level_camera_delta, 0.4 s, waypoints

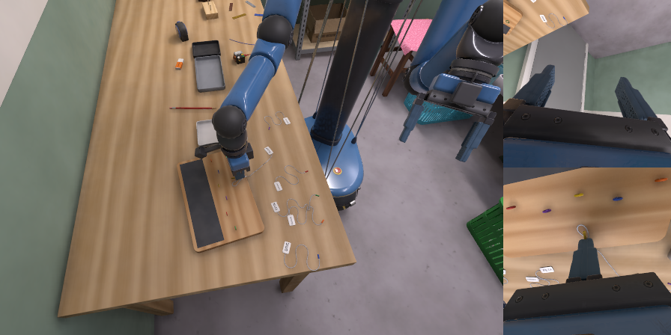R -36 687 406, 6 100 -3, -33 5 94, 0. L 351 416 313, -28 75 -60, 88 -6 -48, 94. Camera 739, 0 85 53, 100 0 0

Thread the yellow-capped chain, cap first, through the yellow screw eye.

R474516492500500500501 L500500500
